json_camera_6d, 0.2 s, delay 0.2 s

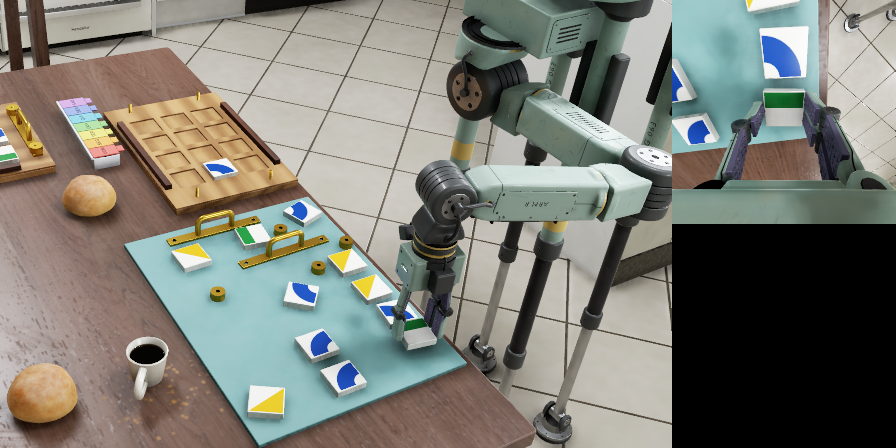R 123 154 1418, -11 80 59, 92 -14 37, 49. Base. Camera 986, 11 -80 -59
{"arm": {"position": [0.123, 0.154, 1.418], "rotation": [-0.385, -0.578, 0.720, 0.916, -0.144, 0.374], "gripper": 0.049}, "base": [0.000, 0.000, 0.000]}

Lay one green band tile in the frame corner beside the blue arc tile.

{"arm": {"position": [0.076, 0.100, 1.439], "rotation": [-0.549, -0.540, 0.638, 0.828, -0.248, 0.503], "gripper": 0.043}, "base": [0.000, 0.000, 0.000]}
